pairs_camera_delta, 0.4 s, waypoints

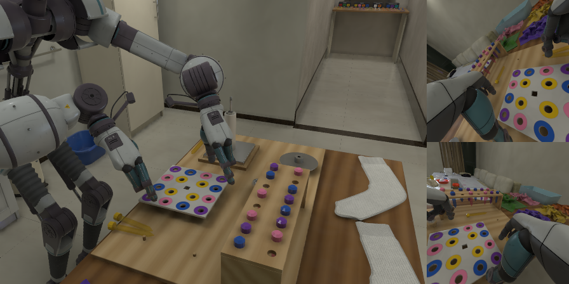R -170 110 863, 36 77 53, 38 40 -83, 54, tips 22 8 153, 22 109 155, 9 54 93. L 21 71 933, 14 87 47, -39 -39 83, 75, tips 22 7 153, 22 -122 154, 8 -54 93. Base. Camera 571, -1 -89 -45

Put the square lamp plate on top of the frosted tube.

R: grip=+1 thumb thumb_x=+0 thumb_y=+0 thumb_z=+0 index index_x=-1 index_y=+0 index_z=+0 middle middle_x=+0 middle_y=+0 middle_z=+0 | L: grip=-19 thumb thumb_x=+0 thumb_y=-13 thumb_z=+0 index index_x=+0 index_y=+13 index_z=+0 middle middle_x=+0 middle_y=+0 middle_z=+0 | base forward=+0 left=+0 turn_left=+0.0
